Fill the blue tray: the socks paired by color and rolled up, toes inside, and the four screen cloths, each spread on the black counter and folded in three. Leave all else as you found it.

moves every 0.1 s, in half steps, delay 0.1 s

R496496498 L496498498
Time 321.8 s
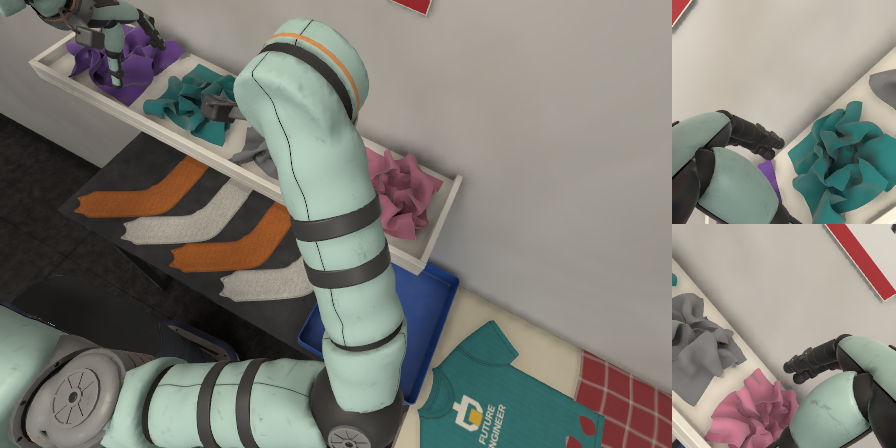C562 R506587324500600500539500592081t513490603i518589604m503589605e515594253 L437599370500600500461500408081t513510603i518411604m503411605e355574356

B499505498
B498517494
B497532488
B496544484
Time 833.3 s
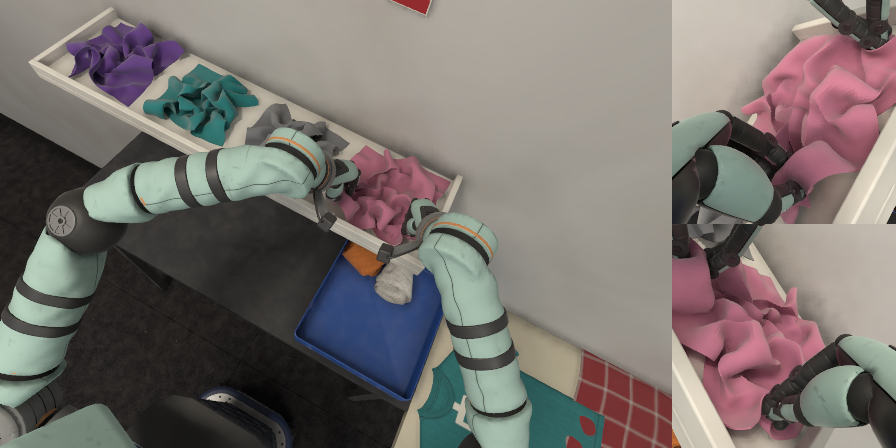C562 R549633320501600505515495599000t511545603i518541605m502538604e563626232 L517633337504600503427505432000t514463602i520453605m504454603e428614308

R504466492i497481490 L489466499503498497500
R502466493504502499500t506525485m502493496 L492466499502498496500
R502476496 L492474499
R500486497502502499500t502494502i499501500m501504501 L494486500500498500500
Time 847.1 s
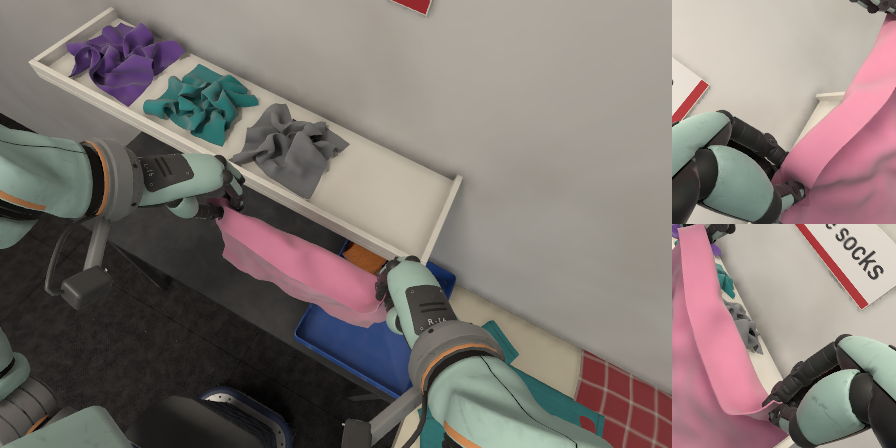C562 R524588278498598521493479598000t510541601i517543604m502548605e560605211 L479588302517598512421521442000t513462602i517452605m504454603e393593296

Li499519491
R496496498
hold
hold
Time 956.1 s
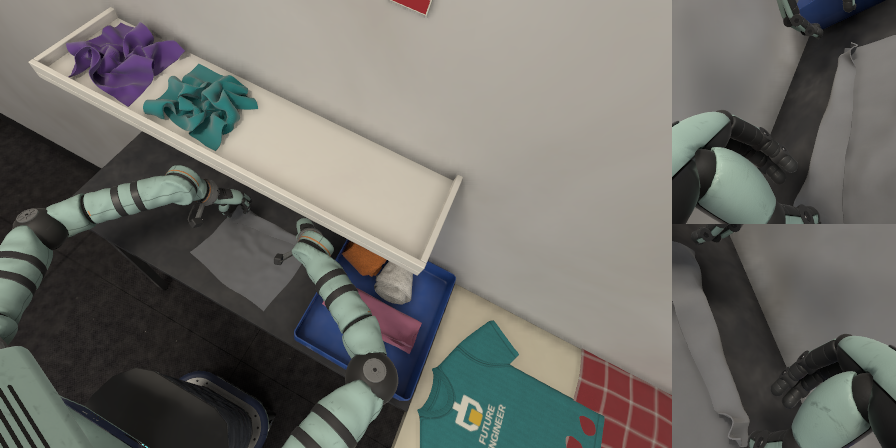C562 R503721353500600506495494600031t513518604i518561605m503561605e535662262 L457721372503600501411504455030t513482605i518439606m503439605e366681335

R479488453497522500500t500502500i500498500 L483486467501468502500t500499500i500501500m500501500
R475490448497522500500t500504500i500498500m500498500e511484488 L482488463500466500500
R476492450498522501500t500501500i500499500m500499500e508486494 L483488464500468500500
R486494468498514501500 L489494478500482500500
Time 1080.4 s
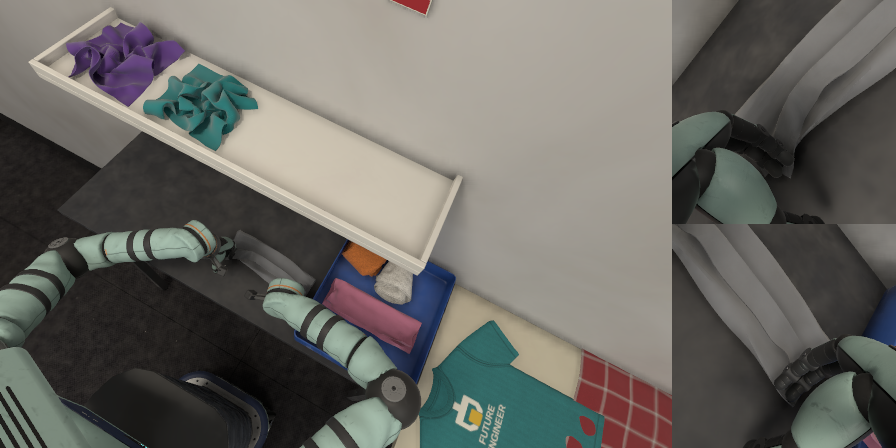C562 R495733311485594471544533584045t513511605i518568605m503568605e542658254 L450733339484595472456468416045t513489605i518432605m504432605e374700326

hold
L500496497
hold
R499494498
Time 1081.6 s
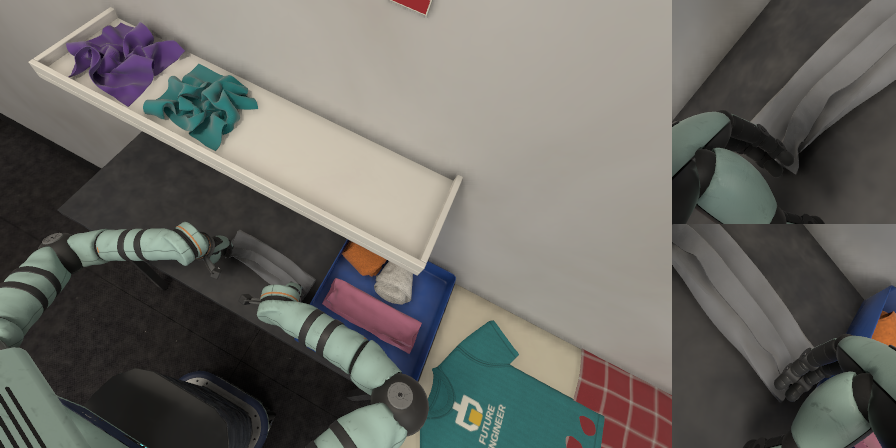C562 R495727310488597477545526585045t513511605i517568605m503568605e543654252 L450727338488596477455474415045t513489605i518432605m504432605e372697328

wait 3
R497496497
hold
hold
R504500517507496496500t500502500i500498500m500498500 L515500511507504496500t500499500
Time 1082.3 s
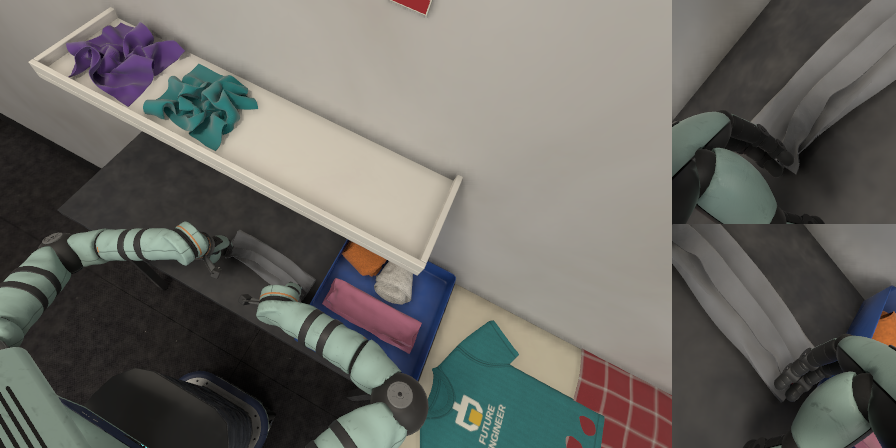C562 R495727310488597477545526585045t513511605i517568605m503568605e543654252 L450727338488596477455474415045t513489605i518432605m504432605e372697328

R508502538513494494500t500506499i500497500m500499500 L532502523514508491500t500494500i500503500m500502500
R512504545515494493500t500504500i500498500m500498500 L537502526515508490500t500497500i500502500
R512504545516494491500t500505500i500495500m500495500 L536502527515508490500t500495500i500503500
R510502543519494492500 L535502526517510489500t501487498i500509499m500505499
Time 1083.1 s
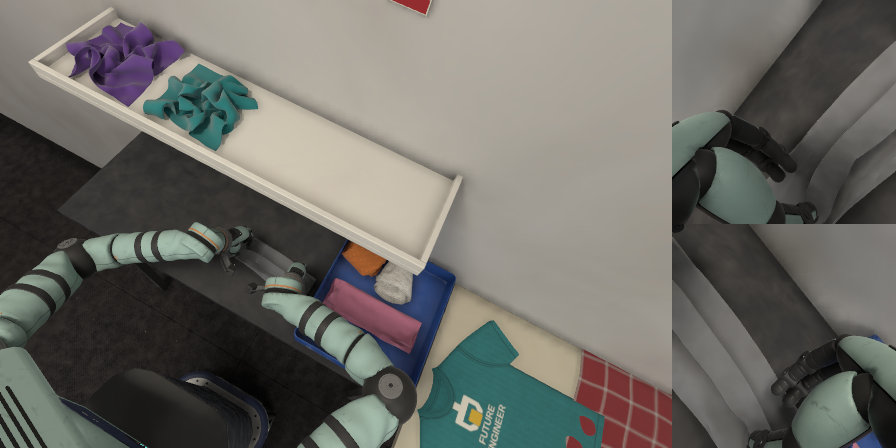C562 R500729328499600498538503592031t513518605i517561605m503562605e540661256 L465729350498600498443497418028t513480604i518440605m504438605e379700326

Rt500505499i500496499
R499498498t501510498i500493499m500496500
R499498498502500499500t500499500i500499500m500501500
Rt500496501i500502501m500500501
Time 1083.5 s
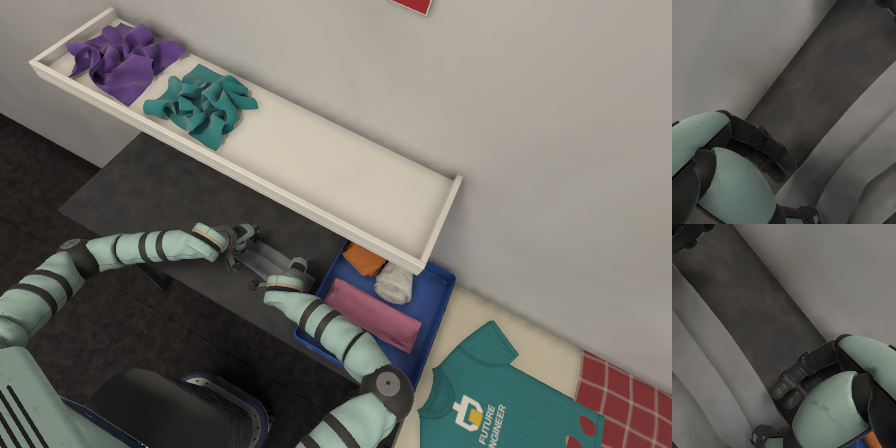C562 R500730331500600501537499593018t513526603i517555604m504559605e540662256 L467729352500600501442501419031t513482604i518439605m504439605e379700326

Rt499492502i500505501 L499500498
R500508500 L499510498
R500520500t500497500i500502500m500501500 L499518498
R500524500 L500522500
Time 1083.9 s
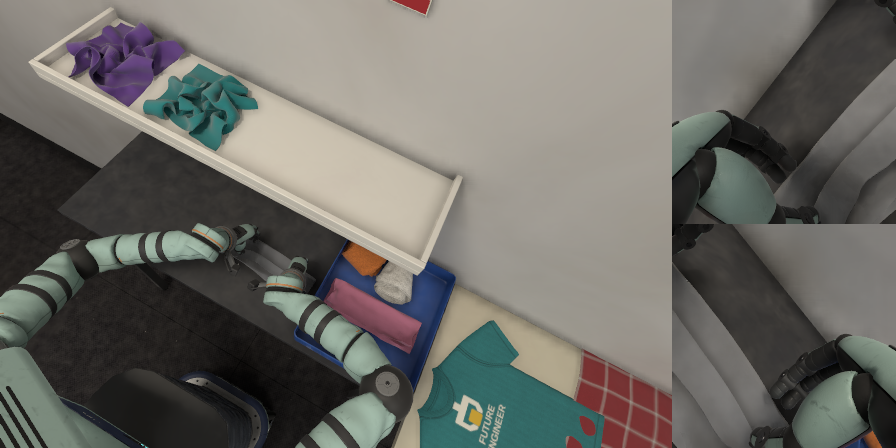C562 R500731331500600501537499593027t513519605i517559605m503560606e539663256 L467731352500600501442501419031t513482604i518439605m504439605e379701325

R500522500 L500522500
R500516500 L499518498
R500510500e497504505 L499512498
R499508498 L500508497
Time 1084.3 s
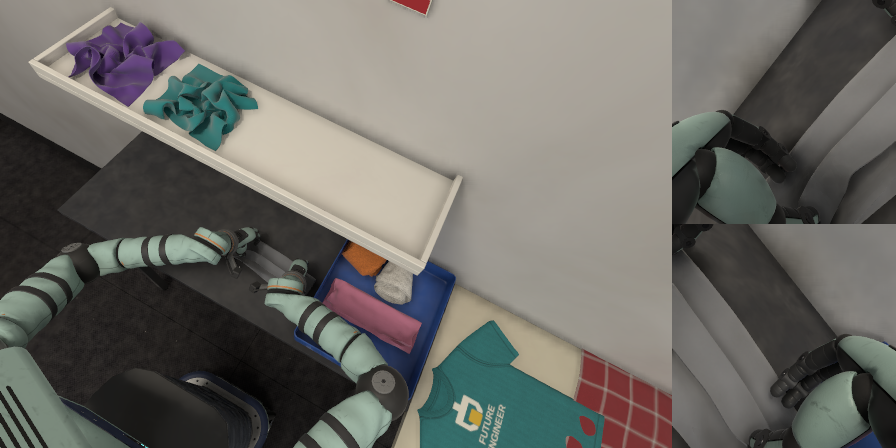C562 R501736331500600501537499593030t513518604i517560605m503561606e539666257 L467736352500600501442501419031t513482604i518439605m504439605e379703324

R499506498t500497500i500503500m500502500 L499506498t500503500i500497500m500497500
R499502496m500503500 L499502498
R498500494 Lt500504500i500497500m500497500
R498498494t500494500i500506500m500507500 Lt500506501i500496501m500495501
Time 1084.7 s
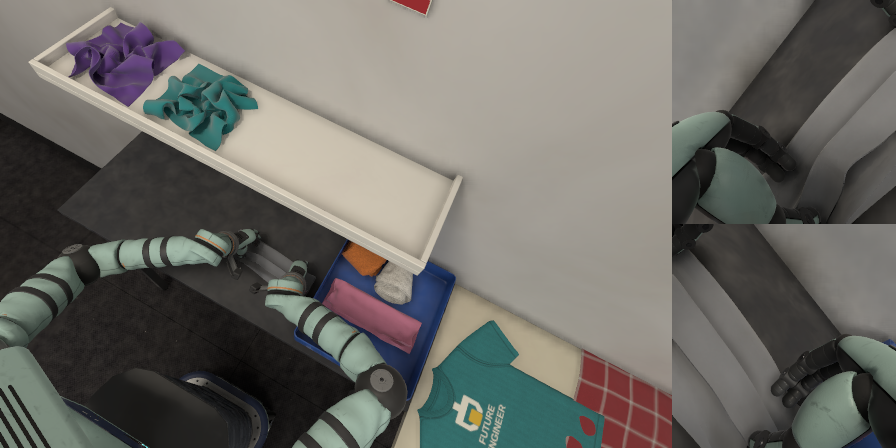C562 R501738331500600501537499593033t513517604i518562605m503562605e539666257 L467738352501600501442501419034t513484604i518437605m504437605e379704324

Rt500496500i500504500m500505500 Lt500506501
R497498497t500492500i500508500m500509499 Lt500510500i500494500m500492500
R496498495t500498500i500503500m500505500 Lt500506500i500498499m500495500
R498498494t500494500i500508500m500510499 Lt500511500i500493500m500489500
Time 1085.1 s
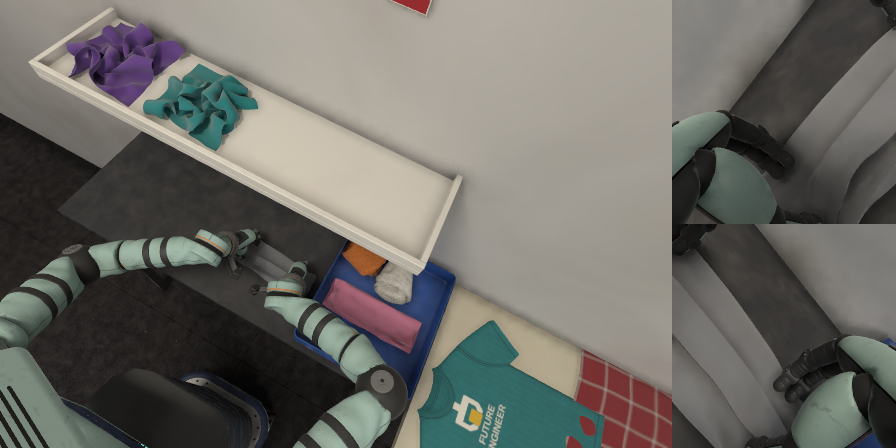C562 R500738330500600501537499593045t513511604i518568605m503569605e539667257 L467738352500600501442501419045t513490604i518432606m504432605e379704324

R499498496t500498500i500504500m500506500 Lt500504500i500496500m500493500
R497498497t500493500i500509499m500510499 L499498498t500507500i500493500m500488500
R496498495i500508499m500507500 Lt500502500i500495500
Lt500501500m500493500
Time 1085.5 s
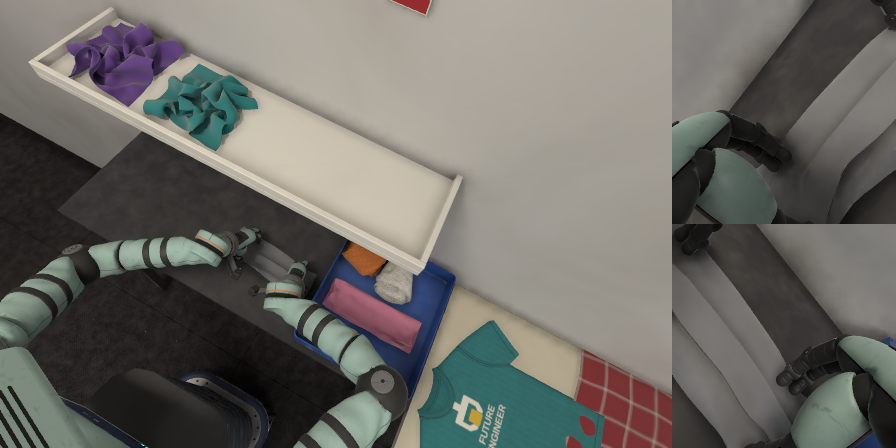C562 R500738330500600501537499593054t512508604i518573605m503576604e539667257 L467738352501600501442501419058t512496605i518427605m504425605e379704324

Ri500500501m500501501 Lt500499500
R499490498i500497501m500498501 L499490498i500501500m500499500
R499480498m500497501 L499480498
R499476498t500502500i500499500m500500501 L499476498m500503500
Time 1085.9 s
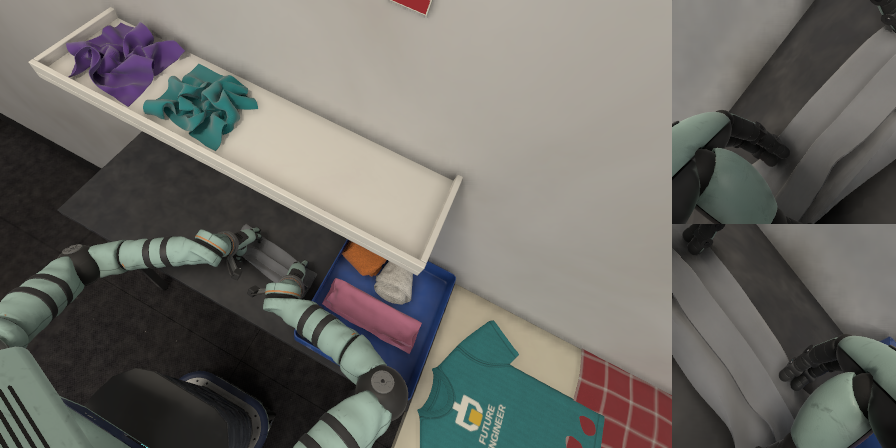C562 R500737330500600501537499593063t512504604i518578605m503580605e539666256 L467737352500600501442501419064t512497605i518423605m504419605e379703324

R499476498t500507500i500497500m500499500 L499476498m500505500
R500478497t501500500i500499500m500497500 L500476497
R500480497t500498500 L500478497
R499486498 L499486498
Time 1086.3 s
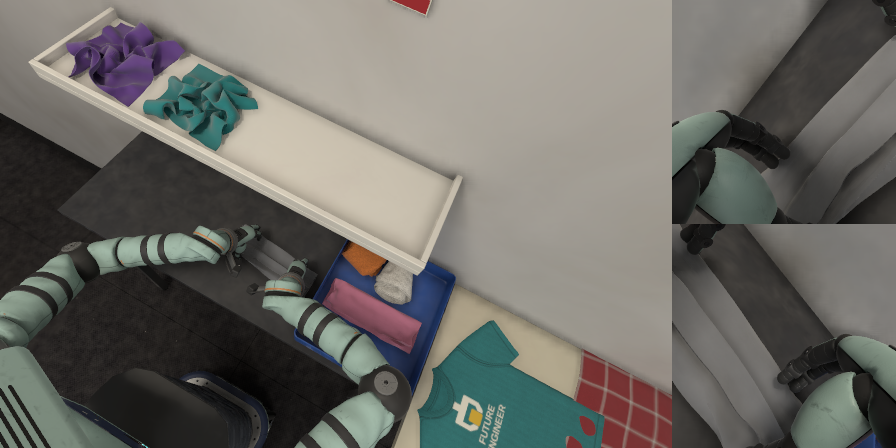C562 R500732329500600501537499593057t513506604i518575605m503577605e540663256 L467732352500600501442501419061t512497605i518424605m504423605e379702325

Lm500501500
hold
R499496498
Rt500502500i500498500m500497500 L500496497t500498500i500502500m500502500
R501496502494498502500t500505500m500499500 L507496496495502504500t500495500i500503500
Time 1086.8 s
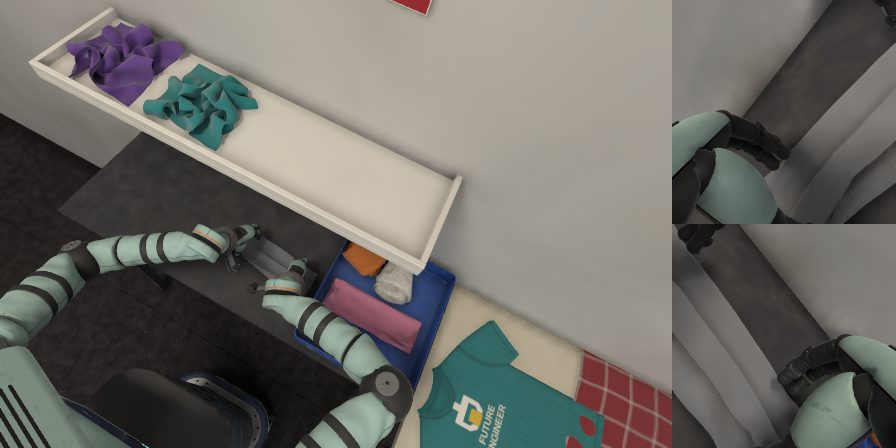C562 R500731330500600501537499593059t513503604i518575606m503576605e540663256 L467731352500600501442501419060t512497605i518424605m504424605e379701325

R503496503488496505500t500503500i500499500m500498500 L513496497489506509500t500498500i500502500m500502500
R504494505484496506500t500504500i500498500m500499500 L515494496488508510500t500497500i500502500
R504494505484496506500t501511500i500493500m500495500 L516494494488508510500t501489500i500508500m500505500
R504494505484494506500t500503500i500496500 L515494496488506510500t500497500i500504500
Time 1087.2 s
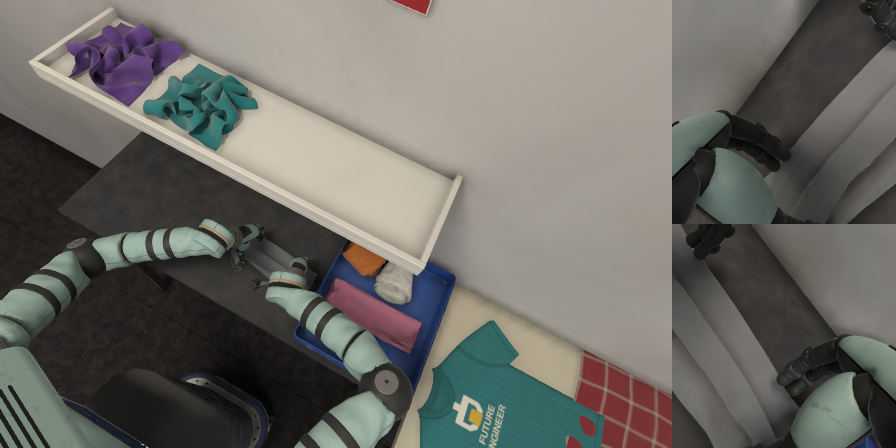C562 R500731330497600491535509593053t513507604i517573605m503574605e539661258 L469731351494600493438491422055t513494605i517427605m504426605e385698327

R503494503484494506500t500507500i500496500 L515494496486506509500t500493500i500505500m500503500
R503494503484496506500t499499500 L515494496488506510500t499500500m500501500
R504496505485496504500t500504500i500497500m500498500e488492513 L513494494488506510500t500497500i500503500m500501500
R503500503490498503500t500498500i500499500m500498500 L509500495491504508500t501489498i500508499m500505499
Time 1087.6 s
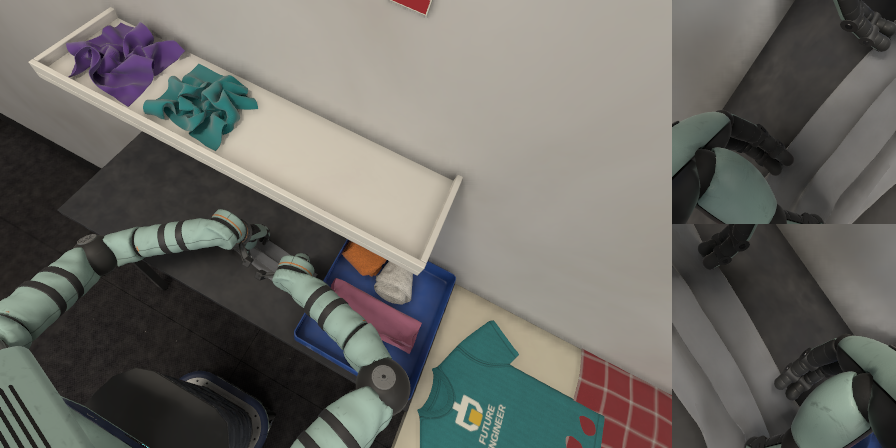C562 R501731331493598479530522593043t513513605i517568606m503569606e537659260 L473730350485598484436478426044t513488605i517433605m504430605e392695327

R500504500 L502506499t500501500i501500500m500503500
R497510497498500501500 L499510498498500501500i500498500
R499510498498500501500 L499510498498500501500
R499508498497500500500 L499510498498500501500
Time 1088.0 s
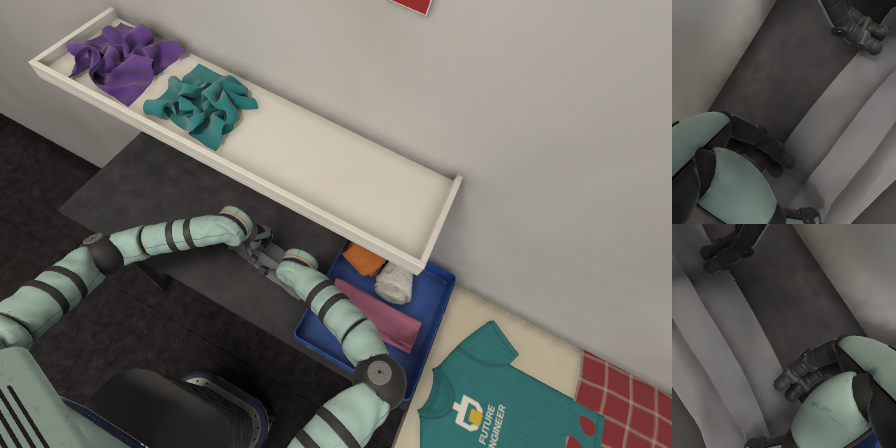C562 R501733331492597475529526592043t513512604i517567606m504568606e536660261 L473733350482596481436474428040t513486605i518434605m504433605e394695327

R499508498497500500500 L499508498498500501500
R496504493 L495504494498500501500
R491500486 L493500488
R491496484500500500500 L490496485
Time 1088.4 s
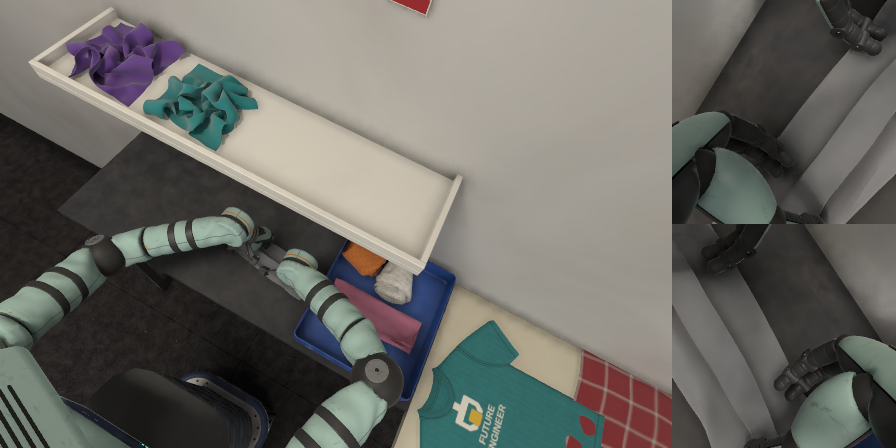C562 R501734331492596474529528592043t513512604i517567606m504568606e536661261 L473735349481596479436472428043t512488605i517433605m504433605e393696326

R491496484 L490496485
R490498485498500501500 L493496485
R490498485 L493498485498500501500
R491496484 L490498485
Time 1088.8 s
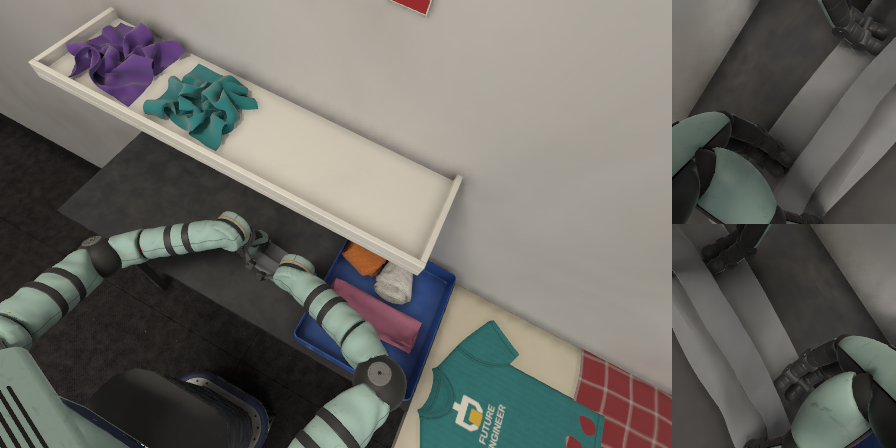C562 R499734328491596473529528591043t513512604i517567606m504568606e537660260 L472734347481596479436472428043t512488605i517433605m504433605e392696326

R491496484 L490496485
R491496484 L491496486
R491498484 L491498486
R490498485497500500500 L493496485498500501500
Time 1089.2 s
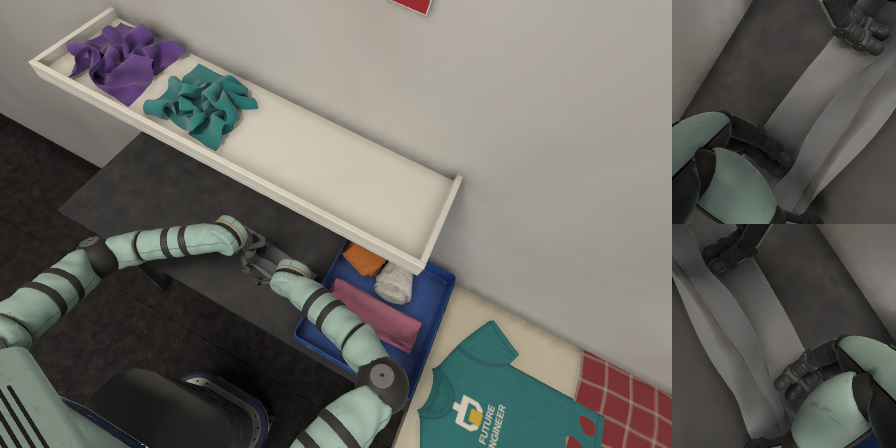C562 R497734325491596473529528591043t513512604i517567606m504568606e538660259 L470735344481596479436472428043t512488605i517433605m504433605e390697326

R490498485 L491496486
R490496485 L491496486
R491496486 L493498485
R494496490 L494496490
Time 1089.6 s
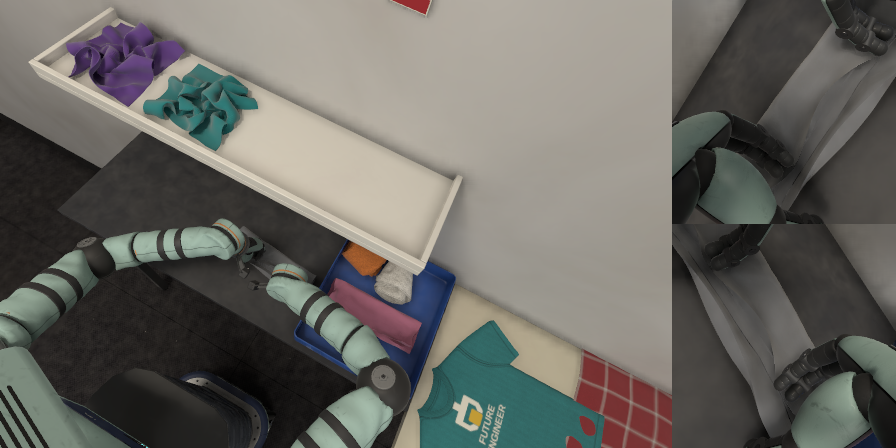C562 R495734321491596472529529591043t513512604i517567606m504568606e538659258 L468735341480596478437471428043t512488605i517433605m504433605e388698326

hold
hold
hold
R497486497504500499500 L499486496503500497500
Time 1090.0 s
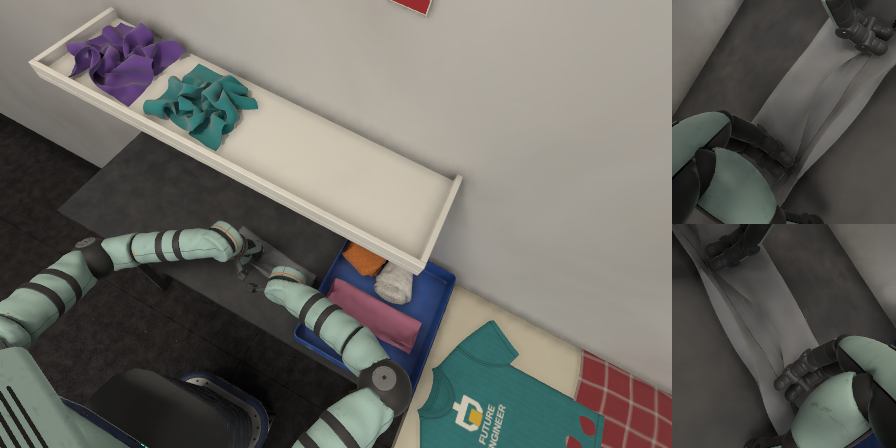C562 R495734321491596472529529591043t513512604i517567606m504568606e538659258 L468734340480596478437471429043t512488605i517433605m504433605e388698326

R496474493510500497500 L496474493508500494500
R495468491510500497500 L494468492509500492500
R496470493510498497500t500501500i500499500m500499500 L494468492508502491500i500501500
R503476497512488498500 L491474502506512492500
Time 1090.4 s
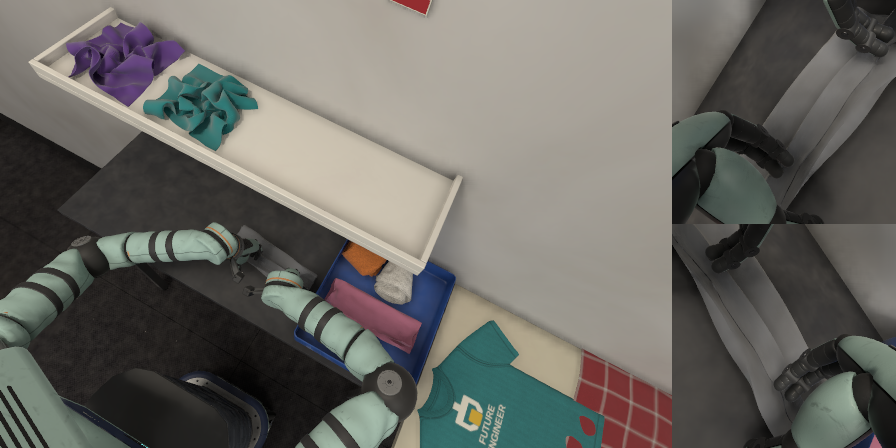C562 R495729320493597478529523593043t513512604i517567606m504568606e540657257 L467729339485597483435478427043t512488605i517433605m504433605e386698327

R507482502510476499500t500501500 L488482513506522492500t500499500i501500500
R509484505510472499500t500505500i500497500m500498500 L487484516505528491500t501495499i500503500m500501500
R508484506513472500500t499500500i500499500m500499500 L487482516505528491500t500498500i500501500m500502500
R508482504513472500500t500504500i500497500m500498500 L487482516505528491500t500496500i500503500m500501500
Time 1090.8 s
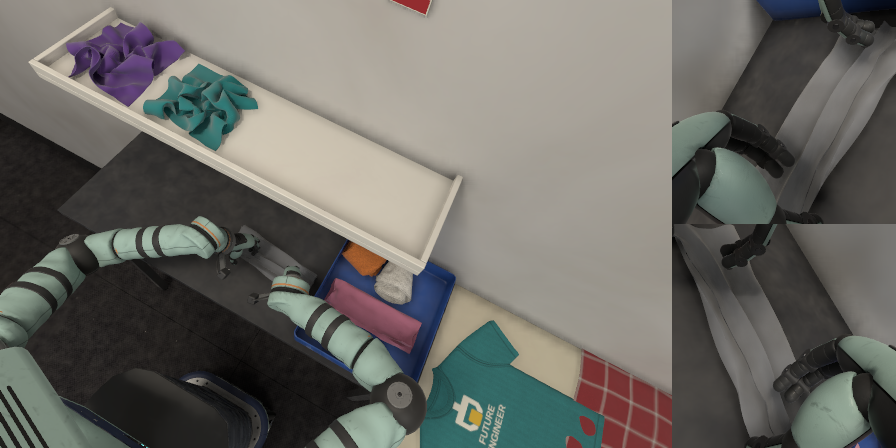C562 R497726321498599487510513599038t513515604i517565606m504566606e544656251 L465725343490599491421487440039t513485604i518435605m504434605e379697328

R508482504511470501500t500500499i500499500 L484484516505528491500t500501500i500501500m500502500
R509484505511470501500t501500500 L484482516507528489500
R509484505510472499500t501500500i500499500 L487484516508528491500t500501500
R509484505510472499500t500500501m500499500 L486484517506528492500
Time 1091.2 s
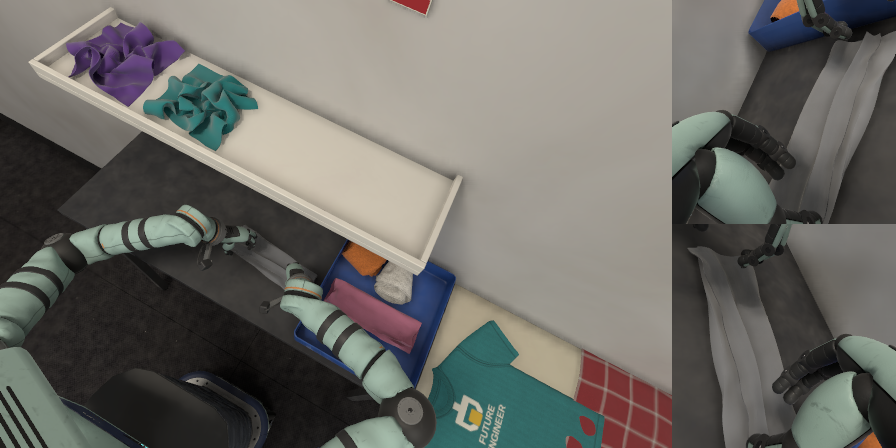C562 R499723323499600494491506599037t513515604i517564606m504565606e546656247 L462723346495600497410494456038t513486604i518436605m504436605e374697328

R509484505511472501500e508492485 L487484516505528491500m500499500
R508488504507470502500m500499500 L490488516502530493500t500496500i500503500m500501500
R505492503504468502500t500501500i500499500 L492492515500534497500t500498500i500502500
R505494503503470500500m500499500 L493494514500536497500t500496500i500503500
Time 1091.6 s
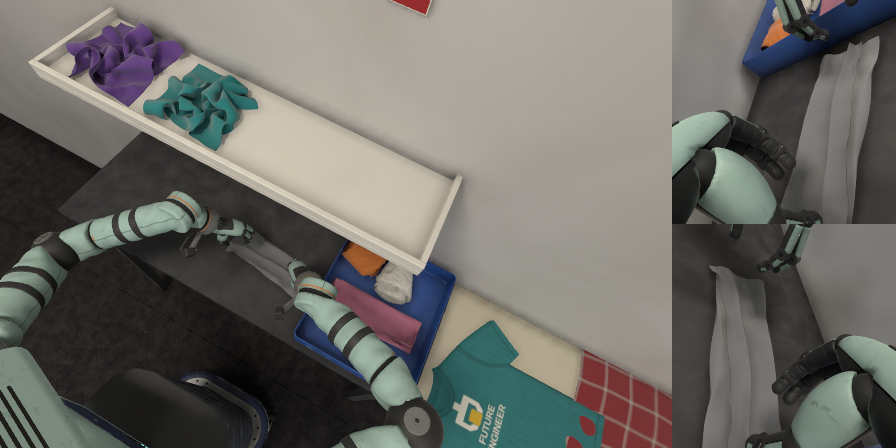C562 R501720324500600500468500595036t513515605i517563606m504564606e548655244 L460720350500600500402500478036t513485604i518437605m504436605e369696328

R505496503501470502500t500502500 L493496514499536496500t500499500i500501500m500501500
R505496503501468502500t500501500m500499500 L493494514499534496500m500501500
R504496505504468502500t500502500i500499500 L493494514500534497500m500502500
R504494505504470502500t500501500m500499500 L493494514500536497500
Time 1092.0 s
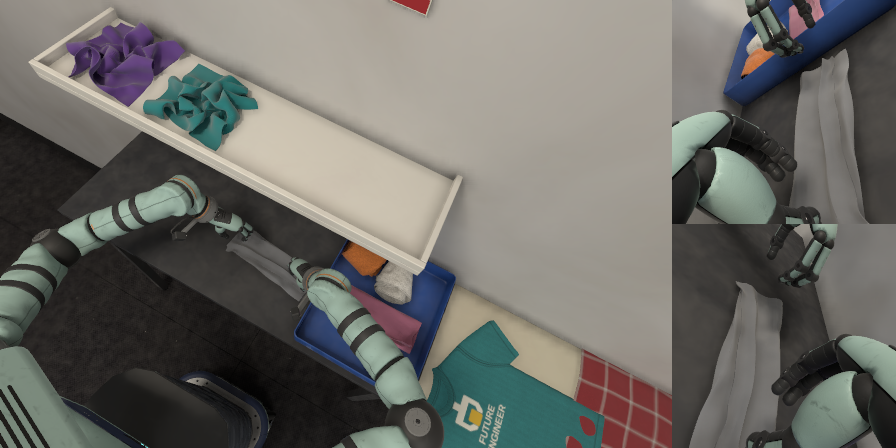C562 R502720326498600502444497583034t513516605i517562606m504563605e548656243 L459720354503600499400503508032t513483604i518439605m504437605e370694330

R505494503503470500500 L493494514500536497500
R505496503501468502500m500498500 L493494514500536497500
R504496505501470502500m500499500 L495496512500532497500
R501496502503482500500 L495496507502520499500
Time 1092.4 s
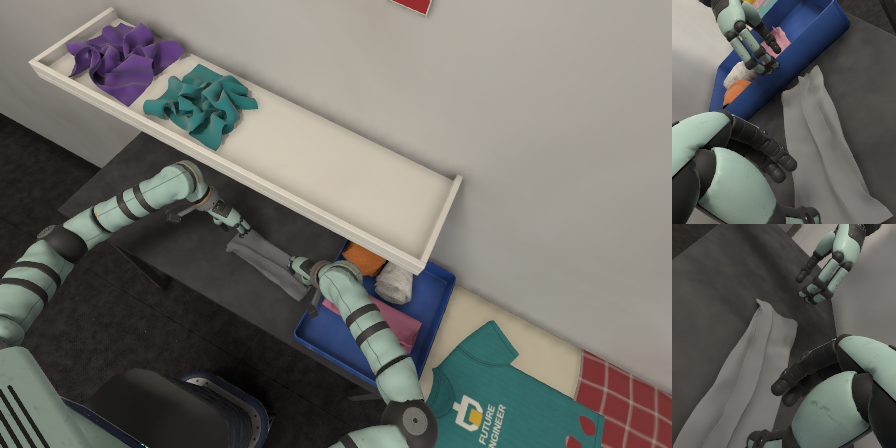C562 R503720327496600503429495570032t513517605i517562606m504562605e548660244 L458719357505600498405505532032t513483604i518439605m504439605e373692331

hold
hold
hold
L500522506499504498500
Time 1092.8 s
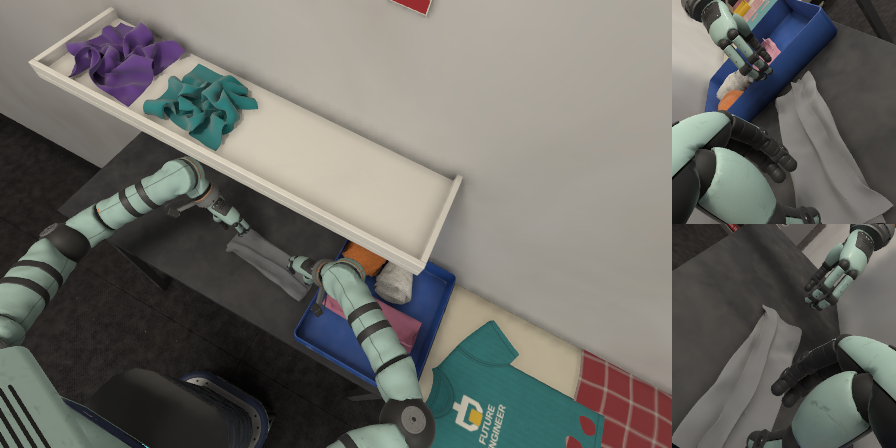C562 R504719327496600504425495566032t513517605i517562606m504561605e548661244 L457719358505600498407506537032t513483604i518439605m504439605e375691331

L500548513499508498500t500501500i500499500m500499500
L502554514497508497500
L502550512499508496500
L500536506
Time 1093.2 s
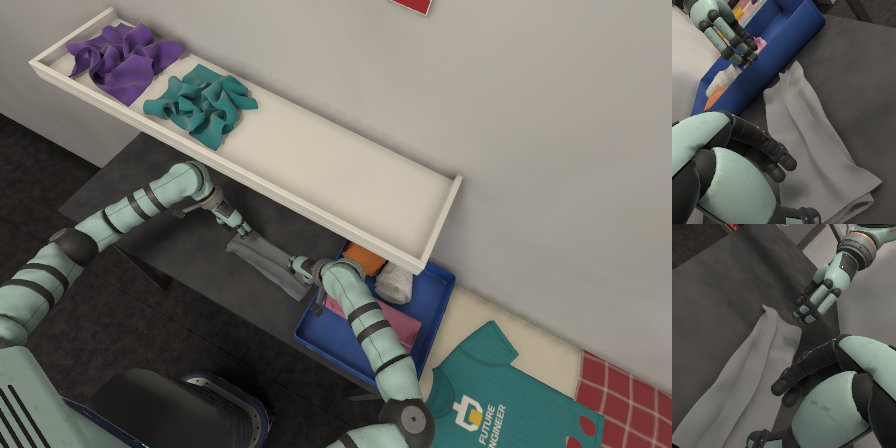C562 R504719327496600504425495566032t513517605i517562606m504561605e548661244 L458731361507600496410509543033t513484604i518438605m504438605e379695329

L500522500
L499516498
L499516498
L500516500
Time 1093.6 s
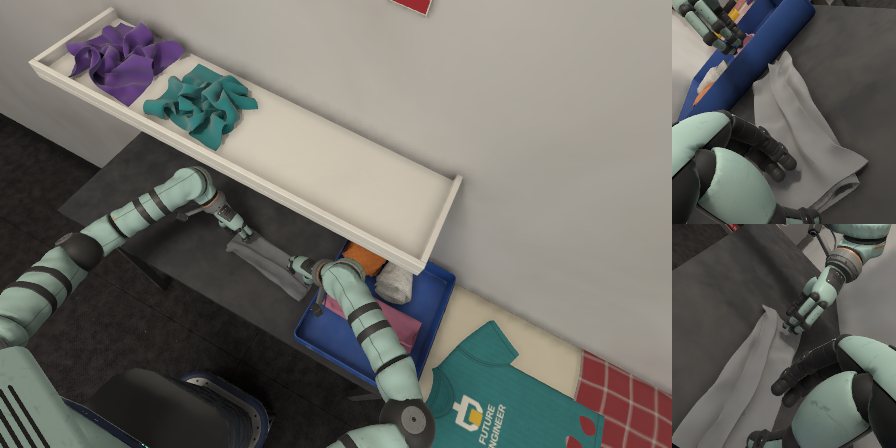C562 R504719327496600504425495566032t513517605i517562606m504561605e548661244 L458735361508600496410509544033t513484604i518438605m504438605e380697328

L500514497
L499508498
hold
hold
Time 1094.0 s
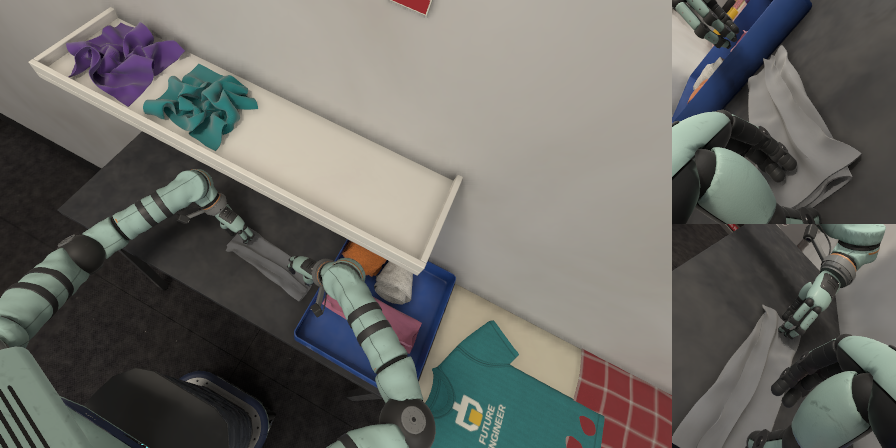C562 R504719327496600504425495566032t513517605i517562606m504561605e548661244 L458738362508600496410508544033t513483604i518438605m504438605e381698328

Lt500498500i500502500m500502500
Lt500496500i500503500m500501500
Lt500490499i500507499m500503500
Lt501483496i500510498m500504499
Lt501486497i500507498
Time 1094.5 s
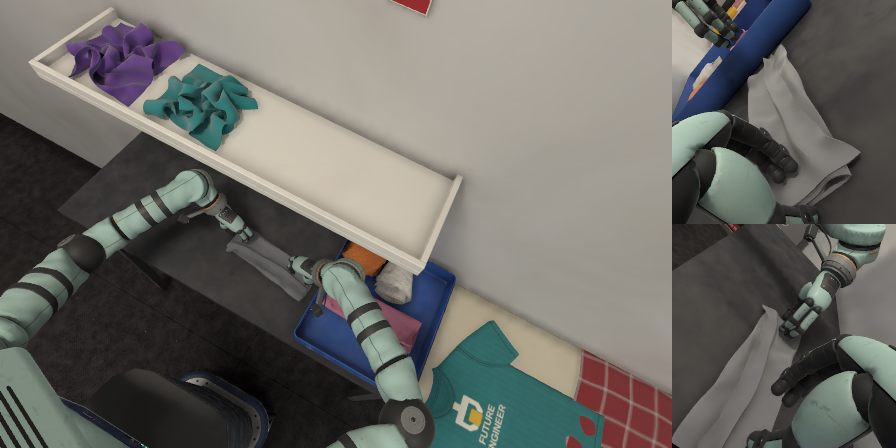C562 R503719327496600504425495566032t513517605i517562606m504561605e547662244 L458738362507600496410508544022t513477604i518444605m504440605e381698328

Lt501488497i500507498m500505499
Lt499510502i500495501m500500501
Lt499510503
Lt500503501i500499501m500500501
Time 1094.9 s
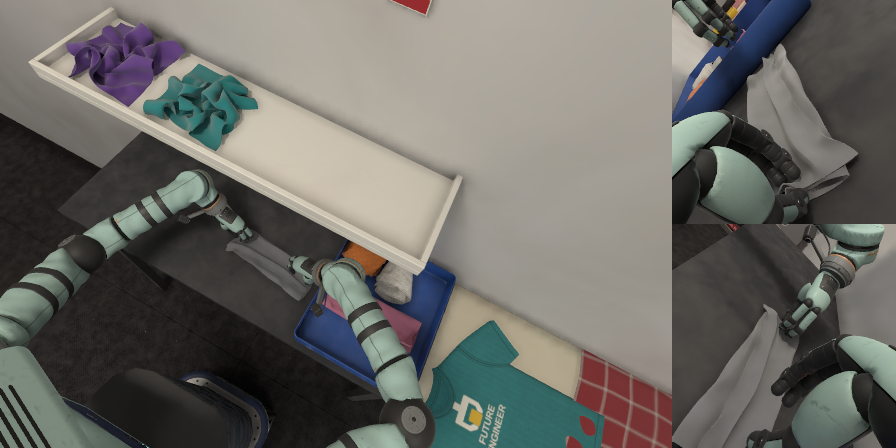C562 R504719327496600504425495566032t513517605i517562606m504561605e548661244 L458738362508600496410509544014t513472603i518446604m504443604e381698328

Lt501493498i500506499m500502499
Lt501489497i500509498m500504499
Lt501485495i499510497m500506498
hold
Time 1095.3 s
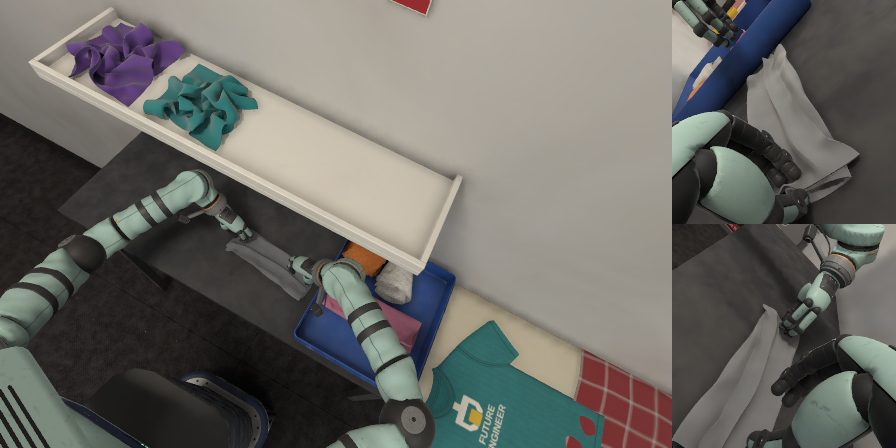C562 R504719327496600504425495566032t513517605i517562606m504561605e548661244 L458738362508600496410509544008t514468602i518450603m504445604e381698328

Lt501490497i499507498m500505499
Lt501492497i500507498
Lt501491497i500508498m500503499
Lt501490496i500509497m500504499
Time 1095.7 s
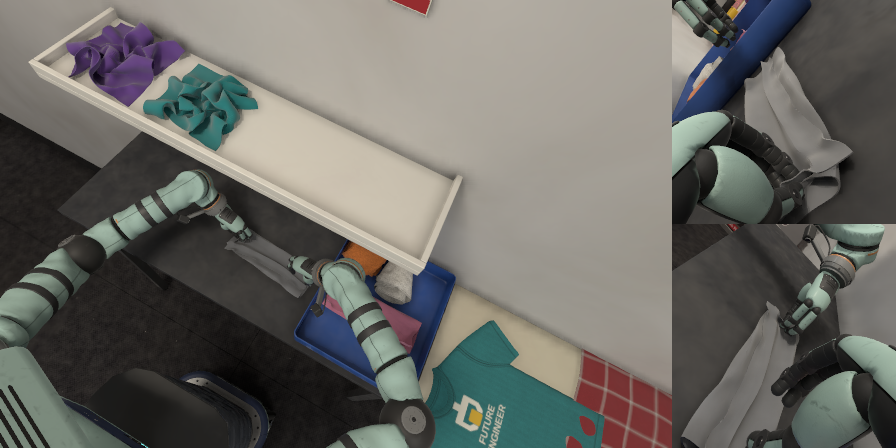C562 R504719327496600504425495566032t513517605i517562606m504561605e548661244 L458738362508600496410509544000t513463601i517452603m504449604e381698327

hold
Lt501489496i500510497m500504499
Lm500504499
Lt501489495i500511496
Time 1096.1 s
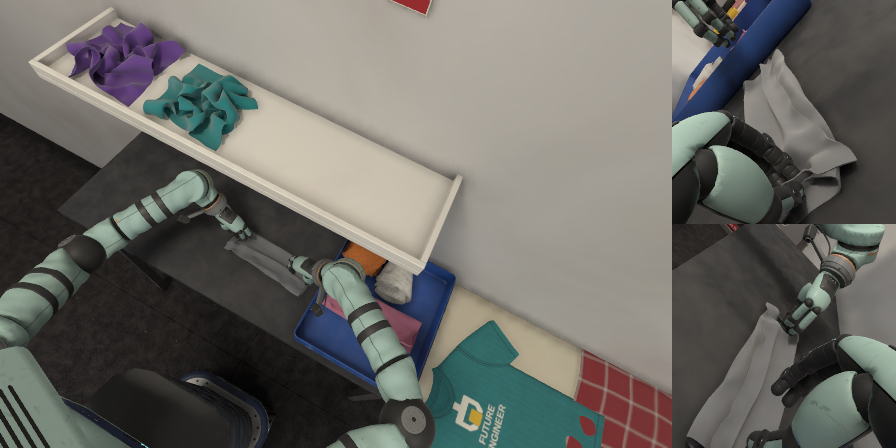C562 R504719327496600504425495566032t513517605i517562606m504561605e548661244 L458738362508600496410509543000t514463602i518452604m504450604e381698328

Lt501488495m500505499
Li499512495
Lt501487494
Lm500505498
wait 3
R496502501500498500500 L492496499
R494510502501496502500 L484494500500498500500
R493512504501496502500 L483492501
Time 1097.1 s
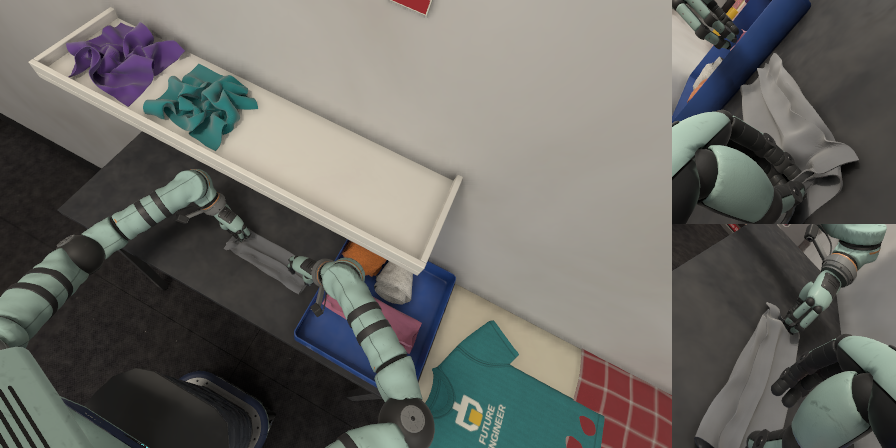C562 R503721328496600504424494565032t513517605i517562606m504561605e547663245 L457738362508600496410508543000t514463602i518452604m504452604e379698328

R491510505501496502500 L484492500500498500500
R493510504501496502500 L484492500500498500500
R493512504503494503500t500499500m500501500 L484492500500498500500
R493512504 L484492500500498500500
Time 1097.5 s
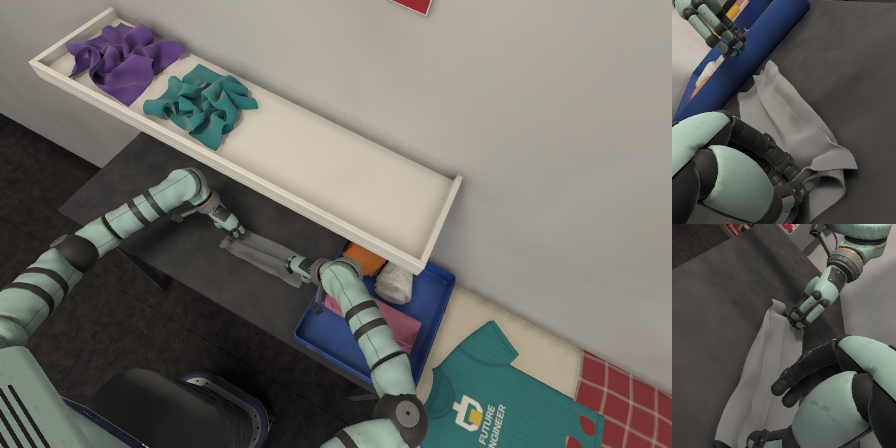C562 R502723329494600504422493563032t513517605i517562606m504561605e546665246 L454737362508600497410508542000t514463602i518452604m504452604e377698328

R494510502501496502500 L486492502500498500500
R494504500 L490492501
hold
hold
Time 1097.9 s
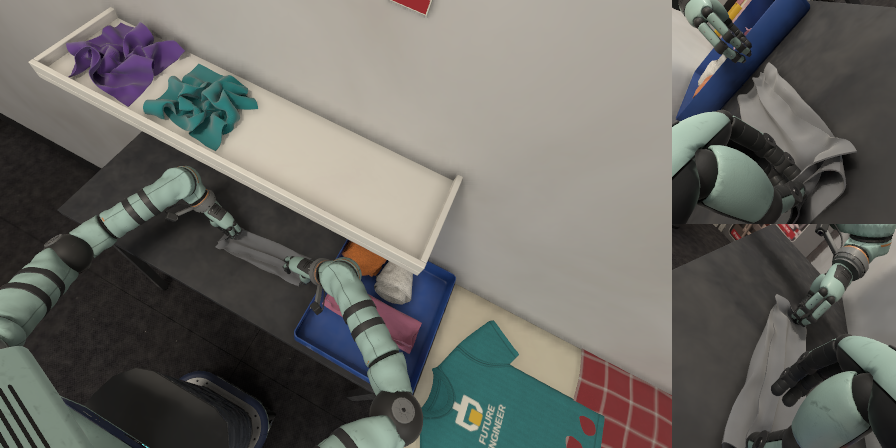C562 R501726330493600505421491561033t513516605i517562606m504562605e545668247 L451736363508600497409508541000t514463602i518452604m504452604e374698328

hold
R507510518502496499500
R515524537502490499500i500501500
R518530543500488500500
R516528541500490500500
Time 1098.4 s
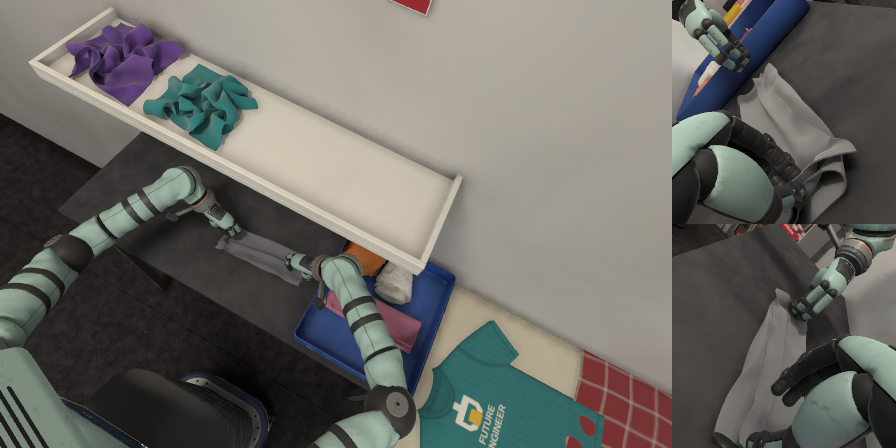C562 R503729335493600505418491557033t513516605i517562606m504562605e540673253 L451736363508600497409508541000t514463602i518452604m504452604e374698328

R509522524502494499500
R502516506502498499500
R502512499
R502512499
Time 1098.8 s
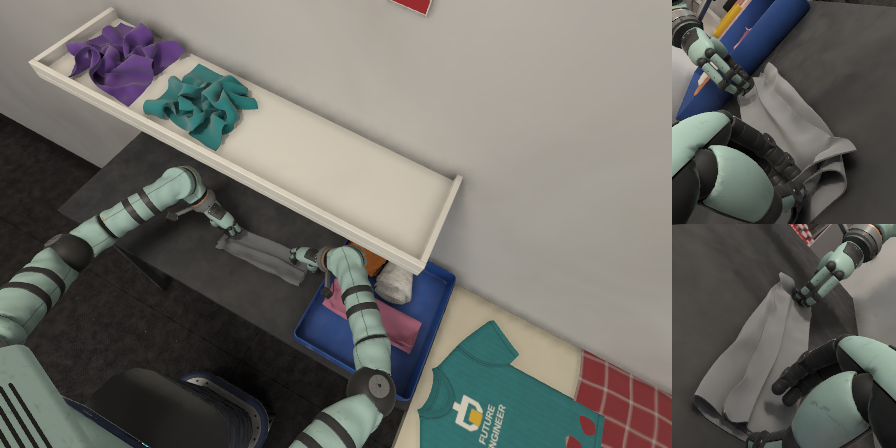C562 R505735340492600504416491553034t513516605i517563606m504562605e536677257 L451736363508600497409508541000t514463602i518452604m504452604e374698328

R499514498
R499514498
hold
R500502497
